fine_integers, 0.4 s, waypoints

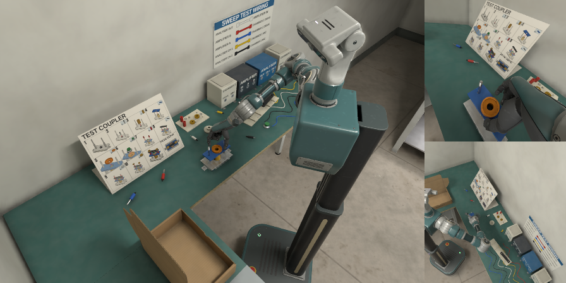R 417 -161 99, -1 34 -94, 100 0 -1, 40, tips 15 9 124, 15 85 125, 6 44 74, -10 40 66, -21 40 59. Base. Camera 167 746 1113, 20 -66 -72, -96 -29 0
41652,-16099,9859,-20314,-20213,-3492,4023,1459,887,12445,1461,8458,12538,639,4362,7385,-990,4005,6600,-2111,3966,5914,0,0,0

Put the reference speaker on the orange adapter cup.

35735,-27740,10287,-23383,-16219,-5052,3979,1454,899,12446,1464,8479,12538,640,4354,7308,-994,4008,6585,-2151,3871,5970,0,1,3
